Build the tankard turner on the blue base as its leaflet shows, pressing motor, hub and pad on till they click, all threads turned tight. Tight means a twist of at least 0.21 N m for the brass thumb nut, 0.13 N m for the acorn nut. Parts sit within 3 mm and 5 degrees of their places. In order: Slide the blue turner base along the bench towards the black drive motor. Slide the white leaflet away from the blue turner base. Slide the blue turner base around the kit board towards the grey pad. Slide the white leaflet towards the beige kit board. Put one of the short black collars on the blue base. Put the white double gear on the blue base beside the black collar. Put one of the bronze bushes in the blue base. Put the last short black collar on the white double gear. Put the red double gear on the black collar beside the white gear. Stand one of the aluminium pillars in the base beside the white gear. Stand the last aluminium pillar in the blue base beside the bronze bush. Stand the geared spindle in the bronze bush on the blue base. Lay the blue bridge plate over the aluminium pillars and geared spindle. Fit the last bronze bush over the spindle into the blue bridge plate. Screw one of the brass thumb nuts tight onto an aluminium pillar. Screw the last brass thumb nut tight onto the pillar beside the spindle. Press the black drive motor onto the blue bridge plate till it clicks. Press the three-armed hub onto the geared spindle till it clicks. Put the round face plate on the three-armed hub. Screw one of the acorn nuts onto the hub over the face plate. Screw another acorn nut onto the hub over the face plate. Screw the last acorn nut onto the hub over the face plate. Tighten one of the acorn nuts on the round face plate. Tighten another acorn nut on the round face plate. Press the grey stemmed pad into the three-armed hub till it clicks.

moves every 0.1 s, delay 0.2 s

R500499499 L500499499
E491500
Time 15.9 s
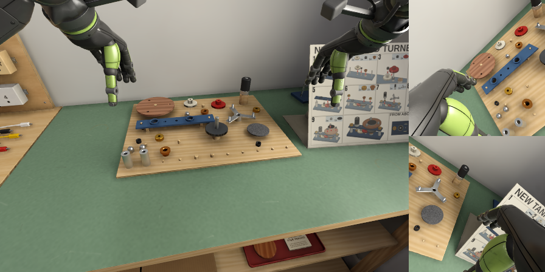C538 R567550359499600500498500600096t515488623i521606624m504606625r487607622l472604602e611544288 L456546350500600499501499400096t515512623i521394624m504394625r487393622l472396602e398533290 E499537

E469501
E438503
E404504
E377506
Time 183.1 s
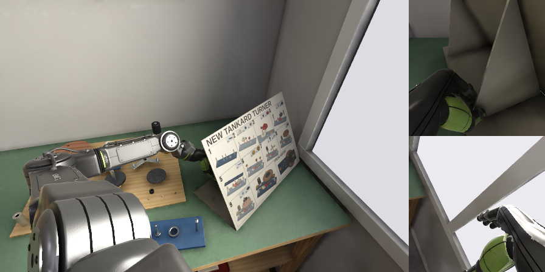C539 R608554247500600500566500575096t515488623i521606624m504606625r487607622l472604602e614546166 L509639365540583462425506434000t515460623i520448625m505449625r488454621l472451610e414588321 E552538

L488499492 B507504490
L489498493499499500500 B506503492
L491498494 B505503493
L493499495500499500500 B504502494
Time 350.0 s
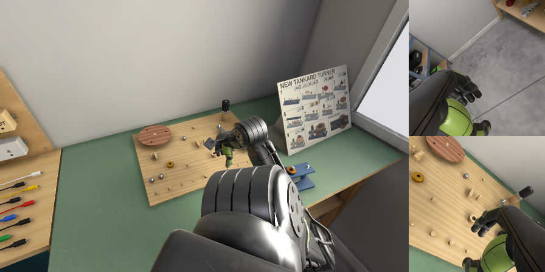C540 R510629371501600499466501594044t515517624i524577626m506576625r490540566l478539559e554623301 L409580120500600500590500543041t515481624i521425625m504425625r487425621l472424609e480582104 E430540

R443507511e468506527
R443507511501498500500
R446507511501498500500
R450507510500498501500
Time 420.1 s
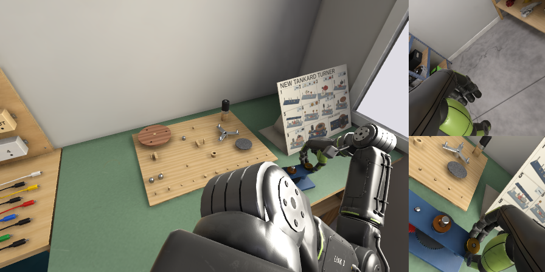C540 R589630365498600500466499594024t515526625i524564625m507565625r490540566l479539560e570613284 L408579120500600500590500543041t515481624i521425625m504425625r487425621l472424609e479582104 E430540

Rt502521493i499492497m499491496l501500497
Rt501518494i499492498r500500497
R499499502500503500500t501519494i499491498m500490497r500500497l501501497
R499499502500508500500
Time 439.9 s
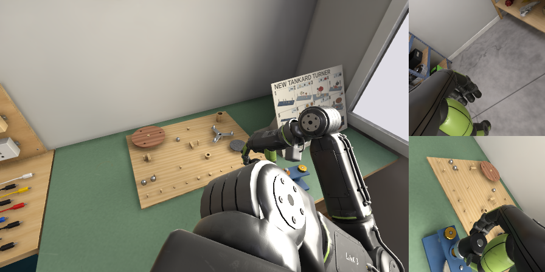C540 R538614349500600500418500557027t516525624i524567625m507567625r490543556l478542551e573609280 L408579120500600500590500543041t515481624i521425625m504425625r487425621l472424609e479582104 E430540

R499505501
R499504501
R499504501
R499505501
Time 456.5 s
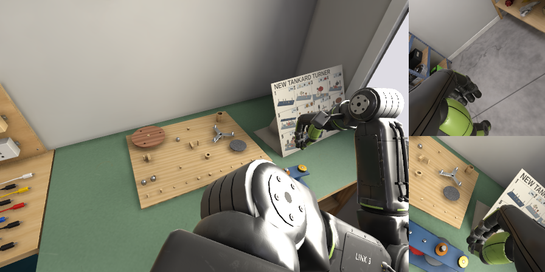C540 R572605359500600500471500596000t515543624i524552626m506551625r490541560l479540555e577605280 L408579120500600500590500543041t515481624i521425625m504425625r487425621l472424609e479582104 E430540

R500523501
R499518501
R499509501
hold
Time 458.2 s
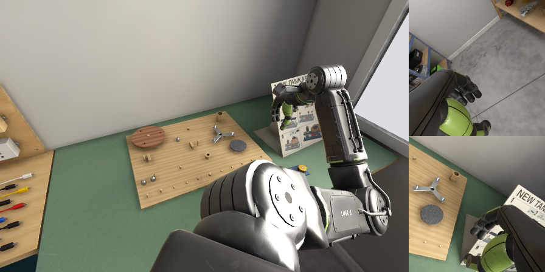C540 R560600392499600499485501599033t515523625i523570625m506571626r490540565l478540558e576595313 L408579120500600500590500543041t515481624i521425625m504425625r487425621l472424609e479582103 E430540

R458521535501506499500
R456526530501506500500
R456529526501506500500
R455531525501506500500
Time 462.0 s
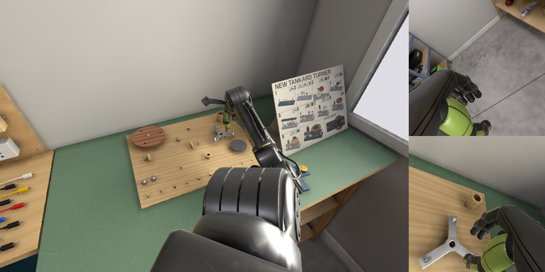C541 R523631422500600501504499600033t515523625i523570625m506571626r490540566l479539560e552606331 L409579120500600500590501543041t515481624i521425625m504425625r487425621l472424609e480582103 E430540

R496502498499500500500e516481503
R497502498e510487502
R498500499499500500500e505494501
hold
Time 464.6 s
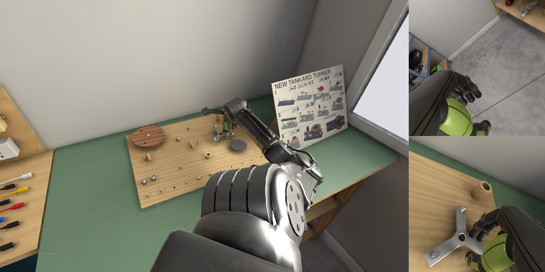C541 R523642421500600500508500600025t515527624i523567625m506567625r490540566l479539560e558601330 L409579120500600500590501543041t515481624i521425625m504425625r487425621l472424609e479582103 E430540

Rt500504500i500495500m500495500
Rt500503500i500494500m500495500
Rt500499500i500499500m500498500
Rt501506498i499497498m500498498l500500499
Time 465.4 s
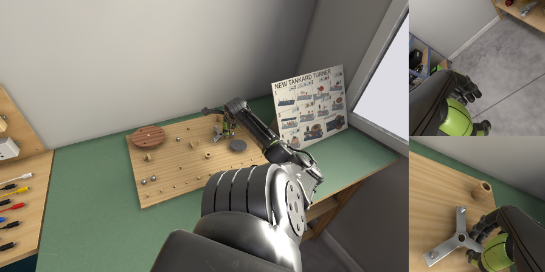C541 R524642421500600500508500600014t515532624i524561625m506561625r490540564l479539558e558601330 L409579120500600500590501543041t515481624i521425625m504425625r487425621l472424609e479582103 E430540

Rt502518494
Rr500500497
R499499500r499500497l500500498
R499491500
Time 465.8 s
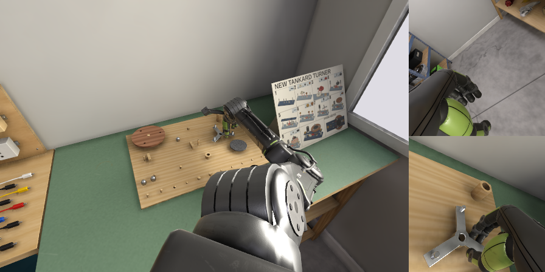C541 R523642421500600500508500600013t515533624i523561625m507561625r491540561l479540555e558601330 L409579120500600500590501543041t515481624i521425625m504425625r487425621l472424609e479582103 E430540

R500481499r500501497l500500498
R510476491500499500500
R523476480500496500500
R534479471500494500500r499501499l500501499e527498470
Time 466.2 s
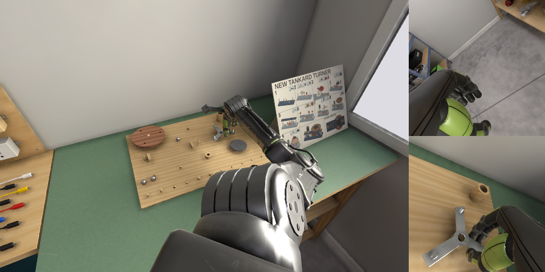C541 R524637421500600500507500600013t515533624i523561625m507561625r490541558l479540553e560600330 L409579120500600500590501543041t515481624i521425625m504425625r487425621l472424609e479582103 E430540

R540483466500493500500e529498464
R542485464500493500500e526499461
R541486463500493500500r500501499l500501499e520503460
R537486462500493500500e512508461
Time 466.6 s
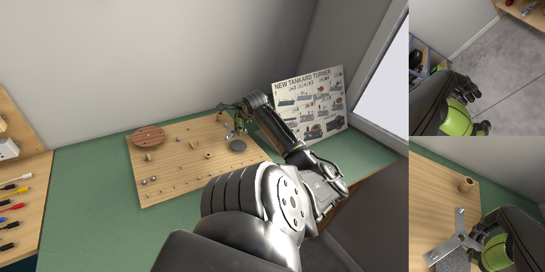C541 R540629408500600500499500600013t515533624i523561625m507561625r490542557l478541552e572600315 L409579120499600500590501543041t515481624i521425625m504425625r487425621l472424609e479582103 E430540

R535486458499493500500e510507459
R531485455499492499500e505509461
R528486453499492500500e502508461
R525487451499493500500e502505459
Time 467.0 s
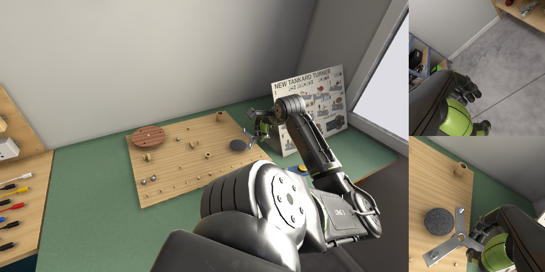C540 R556623391500600501488499599013t515533624i523561625m507561625r490542556l478542551e576603297 L408579120500600500590501543041t515481624i521425625m504425625r487425621l472424609e479582103 E430540

R523486451499493500500e494512466
R520487453499493500500e488517474
R518490456499494500500e492509474
R513498470499496500500
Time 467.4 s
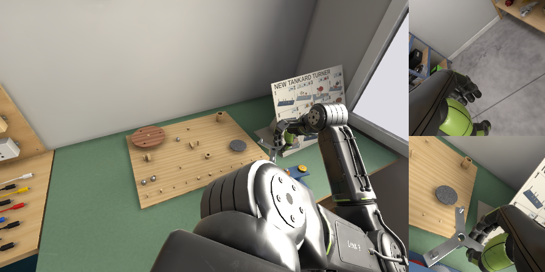C540 R567617370500600501478499597013t515533624i523561625m507561625r490542556l478542551e574609283 L408579120500600500590500543041t515481624i521425625m504425625r487425621l472424609e479582104 E430540

R506508486499497501500
R501509496
hold
R499501502
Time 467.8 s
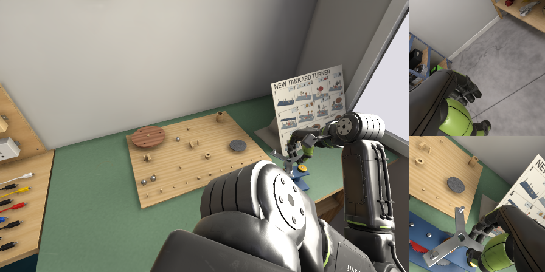C540 R572617359500600501472499596013t515533624i523561625m507561625r490542556l478542551e572610275 L408579120500600500590500543041t515481624i521425625m504425625r487425621l472424609e479582104 E430540

hold
hold
hold
R499500501499500501500
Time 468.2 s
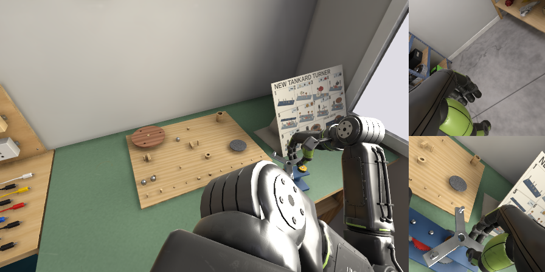C540 R572618359500600501472499596013t515533624i523561625m507561625r490542556l478542551e572610275 L408579120500600500590500543041t515481624i521425625m504425625r487425621l472424609e479582104 E430540

R500501502499499504500
R501503502499499506500
R501504502499499505500
R500505502499499504500
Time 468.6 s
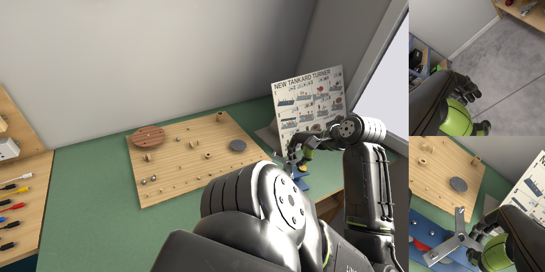C540 R573619359495600499471499596013t515533624i523561625m507561625r490542556l478542551e572610276 L408579120500600500590500543041t515481624i521425625m504425625r487425621l472424609e479582104 E430540

R499505501500499503500
R499505501500500502500
R499506501
R499505501
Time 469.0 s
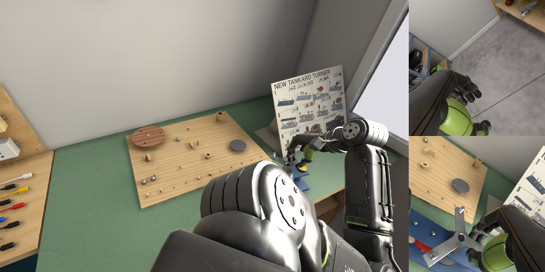C540 R573621359490599499470498595013t515533624i523561625m507561625r490542556l478542551e571611276 L408579120500600500590500543041t515481624i521425625m504425625r487425621l472424609e479582104 E430540

R499505500
R499506500
R499499501
hold
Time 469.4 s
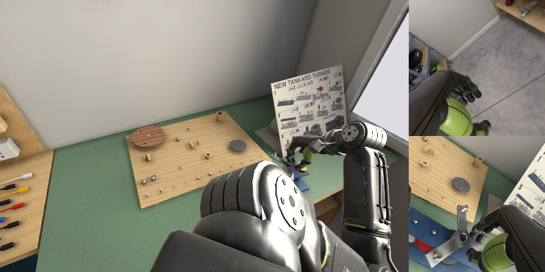C540 R573623360490599499470498596013t514533624i523561625m507561625r490542556l478542551e571612276 L408579120500600500590500543041t515481624i521425625m504425625r487425621l472424609e479582104 E430540

hold
hold
hold
hold
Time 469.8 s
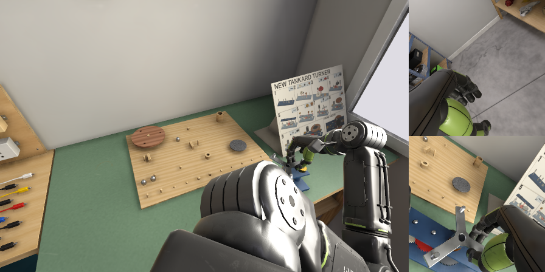C540 R573623359490599499470498595013t515533624i523561625m507561625r490542556l478542551e571611276 L408579120500600500590500543041t515481624i521425625m504425625r487425621l472424609e479582104 E430540

hold
R499501500
R499504500
R499505501
R499505501
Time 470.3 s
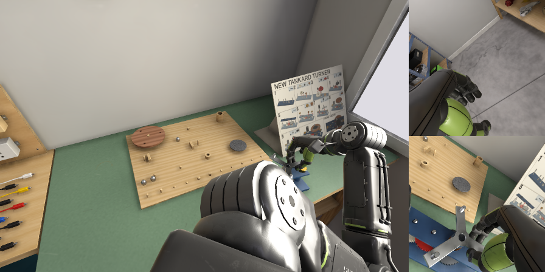C540 R573624359490599499470498595013t515533624i523561626m507561625r490542556l478542551e571612275 L408579120500600500590500543041t515481624i521425625m504425625r487425621l472424609e479582104 E430540

R499505500
R499505500
R499505500
hold
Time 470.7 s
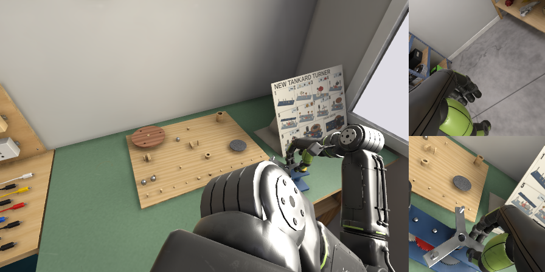C540 R573625360490600499470498595013t515533624i523561625m507561625r490542556l478542551e570612275 L408579120500600500590500543041t515481624i521425625m504425625r487425621l472424609e479582104 E430540

R500500501
hold
hold
hold
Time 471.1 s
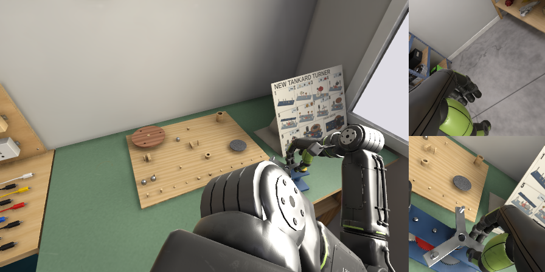C540 R573625359490599499470498595013t515533624i523561625m507561625r490542556l478542551e570612275 L408579120500600500590500543041t515481624i521425625m504425625r487425621l472424609e479582104 E430540

hold
hold
Rt501511497i500494498m499495498
Rt500503500i500499500m500499500
Rt500498500i500502500m500502500
Rt500497500i499503500m500503500
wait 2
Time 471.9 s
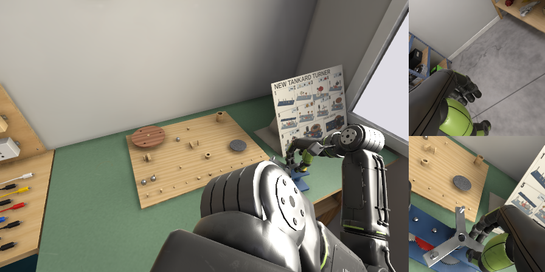C540 R573625359490599499470498595016t515531624i524562626m506562625r490542556l478542551e570612275 L408579120500600500590500543041t515481624i521425625m504425625r487425621l472424609e479582104 E430540

R499498501i500502500m500501500r500498502l500499501
R499494501m500501500r500498506l500500503
R499491501t500499500i501501500m500501500l500499504
R499491501l501498506
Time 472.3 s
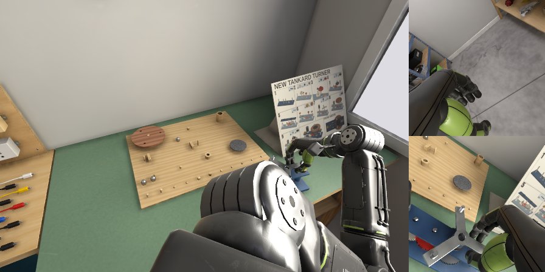C540 R573624359490599499470498595020t515529624i523565626m506564625r490541558l478541552e571612275 L408579120500600500590500543041t515481624i521425625m504425625r487425621l472424609e479582104 E430540

R499493501r500500502
R499496501r500500502l500499502
Rr500500502l500500502
Rr500500502
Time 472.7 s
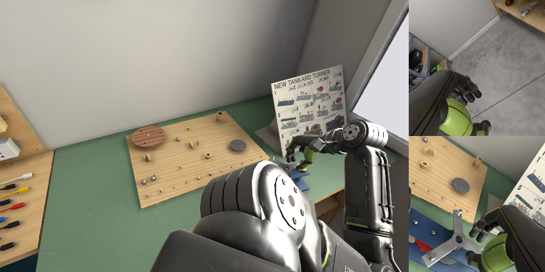C540 R573622359490599499470498596021t515529624i524565626m506565625r490540563l478539558e572611276 L408579120500600500590500543041t515481624i521425625m504425625r487425621l472424609e479582104 E430540

Rr500500502
Rr500500502
hold
hold
R499500502
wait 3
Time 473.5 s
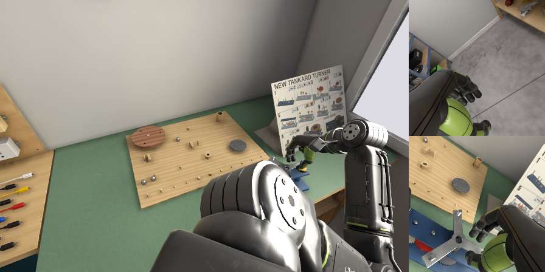C540 R573622360490599499470498595021t515529624i524565626m506565625r490540566l478539559e572611276 L408579120500600500590500543041t515481624i521425625m504425625r487425621l472424609e479582104 E430540

R492499498t500504501i500494500m500496501
R486498496
R484498495t500504500i500494500m500495500
R486498496t500506500i500494500m500494500
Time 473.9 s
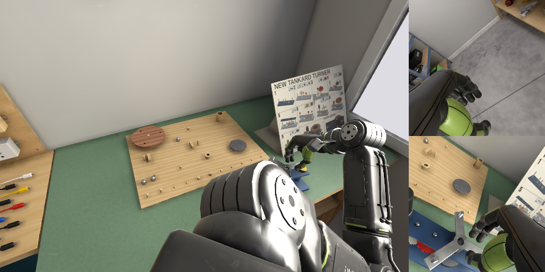C540 R570621359490599499470498595016t515531625i524561626m506562626r490540566l478539559e571611275 L408579120500600500590500543041t515481624i521425625m504425625r487425621l472424609e479582104 E430540

R492499498t500506500i500494500m500494500
Rt500505500i500494500m500495500
Rt500506500i500494500m500494500
Rt500506500m500495500
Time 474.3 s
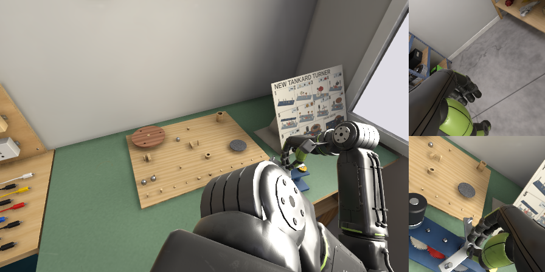C540 R566621357490599499470498596003t515537625i524554626m506555626r490540566l478539559e570612274 L408579120500600500590500543041t515481624i521425625m504425625r487425621l472424609e479582104 E430540

Rt500503499i499497499m500498499
Rt501509497i498495498m500495498r500500499l501500499
Rt501513495i498494497m499494496r500500497l501500498
R499500501t502515494i498493497m499492496l501500497
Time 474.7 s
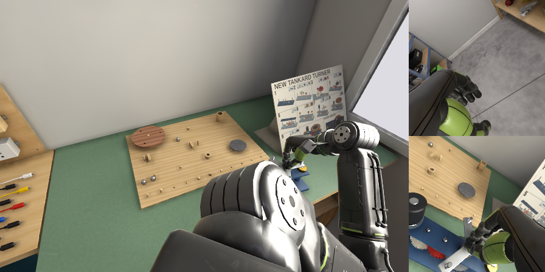C540 R566621357490599499470498595000t515541624i524550626m506552625r490540566l478539559e570612274 L408579120500600500590500543041t515481624i521425625m504425625r487425621l472424609e479582104 E430540

R499503501t501505498i500497499m500497499r500500497
R499505501t501503499i500498499m500498499r500500497l500500498
R499506501m500498499r500500497l500500498
R499506501i499498499r500501498l500501498
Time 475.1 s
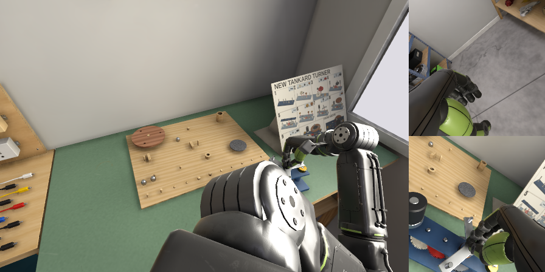C540 R566622357490599499470498595000t515542624i524550625m506550625r490540562l479540556e570613274 L408579120500600500590500543041t515481624i521425625m504425625r487425621l472424609e479582104 E430540

R500508500t501506498i499497499
R500510501t501514495i498493498m500494498
R500513501t502520492i497490496m499491496r500501499l500500499
R500515501r500501498l500501498
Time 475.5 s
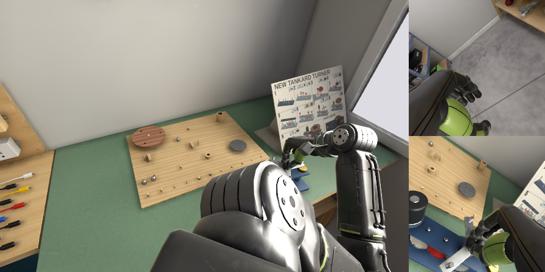C540 R567622358490600500470497595000t515543624i524550625m506550624r490541560l479541554e570613274 L408580121500600500590500543041t515481624i521425625m504425625r487425621l472424609e479582104 E430540

R500516501r500501497
R500501502499500500500i497491496l500501498
Ri497492496r499501498
L500498503
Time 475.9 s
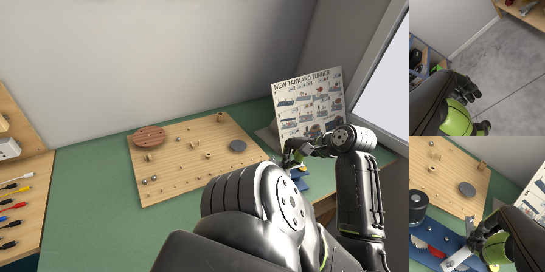C540 R567622358491600499470498595000t515545623i524549625m505549624r490542557l478542552e570613275 L409580121500600500590500543041t515481624i521425625m504425625r487425621l472424609e479582105 E430540

hold
Rr500501499
hold
R499498501t502513494i498493497m501495497r500501500
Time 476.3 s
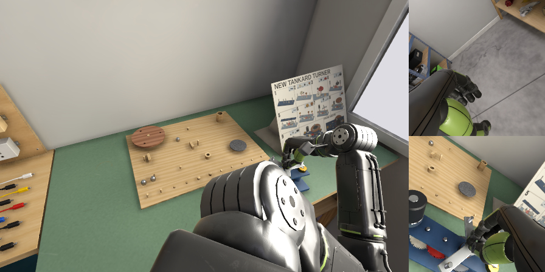C540 R566622358490600499470498595000t515545623i523550625m505548624r490542556l478542551e570613274 L408579120500600500590500543041t515481624i521425625m504425625r487425621l472424609e479582104 E430540

R499491501499501500500t501498498i501506500m501507500r500499504l501498502
R499483501t500480500i502518501m500520501r500497508l501498506
R499478500t499475501i502520501m500523501r500498505l501498507
R499479500i500518501m500519502
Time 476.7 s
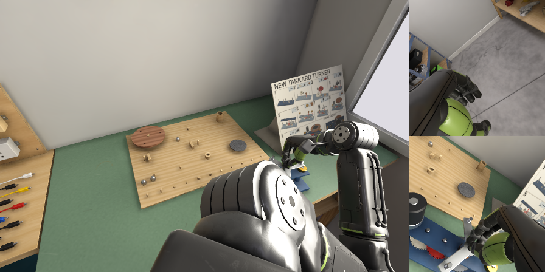C540 R566619357490600499471498596000t515542622i524556625m506555624r490541560l479540554e571611274 L408579120500600500590500543041t515481624i521425625m504425625r487425621l472424609e479582104 E430540

R499483501t500489501r500500502l500500503
R499489501
Ri499501499m501500499r500500502l500500501
Rr500500502
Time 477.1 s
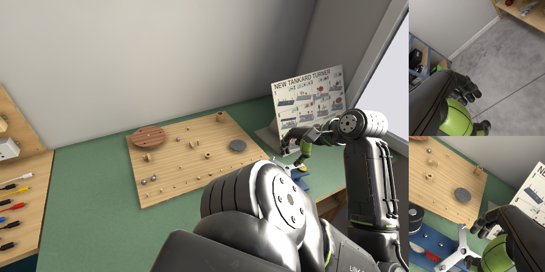C540 R566612357490600499471498596039t515520624i524573626m506574626r490540564l479539559e574608276 L408579120500600500590500543041t515481624i521425625m504425625r487425621l472424609e479582104 E430540

R500500501
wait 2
B501501499
B505507492
B513517480
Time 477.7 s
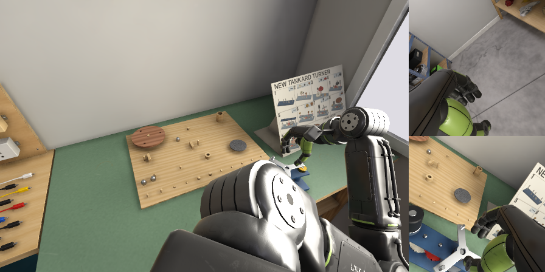C540 R566611357490600499471498596039t515520624i524574625m507573625r490540566l479539559e574608276 L408579120500600500590500543041t515481624i521425625m504425625r487425621l472424609e479582104 E430540

B523529467
B530538457
B535544451
R497498499500500500500 B536545449
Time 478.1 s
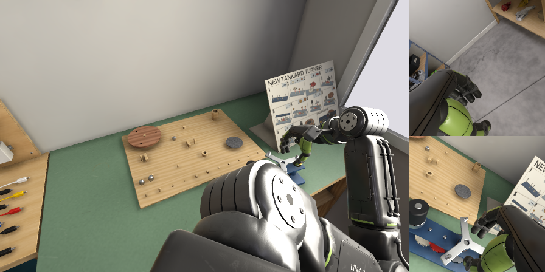C541 R565612357490599498471499596039t515520624i524574625m507573625r490540566l479539559e570607272 L407578120499600499590501543041t515481624i521425625m504425625r487425621l472424609e472581101 E430540

B533541453
B528534460
B520524472
B509512486
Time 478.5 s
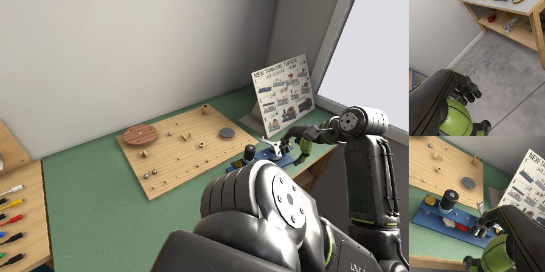C540 R567611358490600499471498596039t515520624i524574625m507573625r490540566l479539559e575608276 L409580121500600500590500543041t515481624i521425625m504425625r487425621l472424609e477582104 E430540

hold
hold
hold
hold
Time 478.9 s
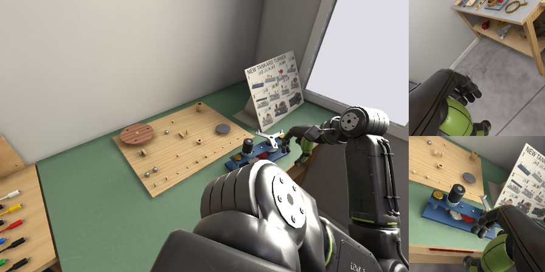C540 R567612358490600499471498596039t515520624i524574625m507573625r490540566l479539559e576607278 L409579121500600500590500543041t515481624i521425625m504425625r487425621l472424609e480582104 E430540

hold
hold
hold
hold
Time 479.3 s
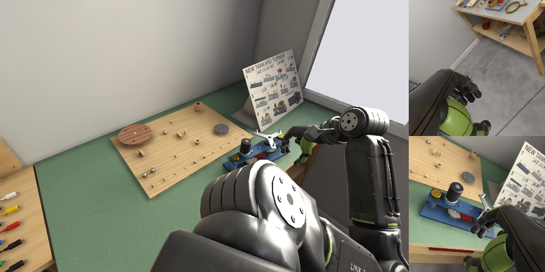C540 R566611357490600499471498596039t515520624i524574625m507573625r490540566l479539559e575607277 L408579120500600500590500543041t515481624i521425625m504425625r487425621l472424609e479582104 E430540

hold
R490498506
R479495510
R467492516
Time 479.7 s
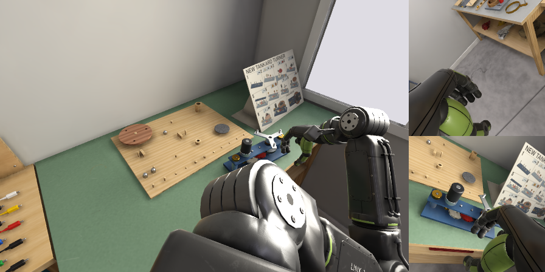C540 R566611357490599499471498596039t515520624i524574625m507573625r490540566l479539559e574607277 L408579120499600500590501543041t515481624i521425625m504425625r487425621l472424609e479582104 E430540

R458491521
R451492525
R447493527e496500541
R445494527e492499544
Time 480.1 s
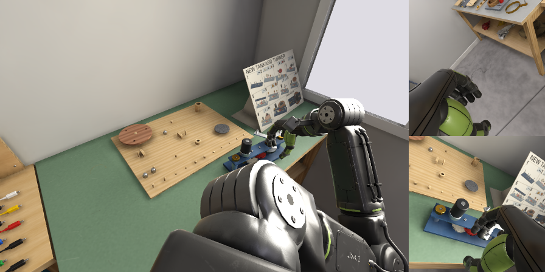C540 R551608365490600498471499596039t515520624i524574625m507573625r490540566l479539559e575607289 L408579120500600500590500543041t515481624i521425625m504425625r487425621l472424609e479582104 E430540

R443495527
R444497528
R444500527
R445502527
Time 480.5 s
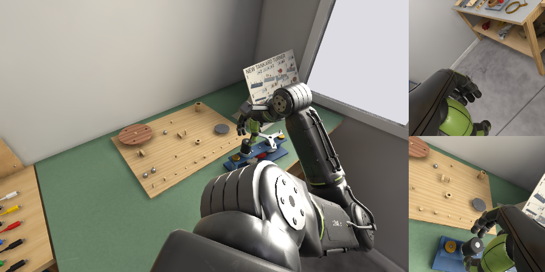C540 R527606376490600498471499596039t515520624i524574625m507573625r490540566l479539559e571605309 L408579120500600500590500543041t515481624i521425625m504425625r487425621l472424609e479582104 E430540

R444504527500501502500
R447506528496504509500
R451508527491509517500
R458509524485513523500
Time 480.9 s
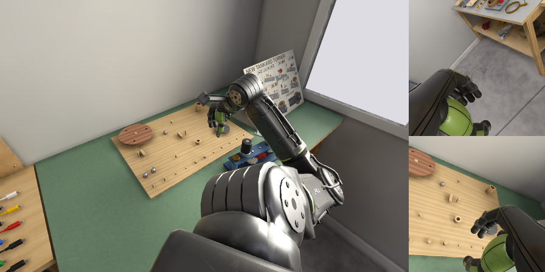C540 R503607387488599497472500596039t515520624i524574625m507573625r490540566l479539559e562602327 L409579120500600500590500543041t515481624i521425625m504425625r487425621l472424609e480582103 E430540

R467510521481515527500e476510511
R473510518477516527500
R475511516474516526500
R476511515472516522500
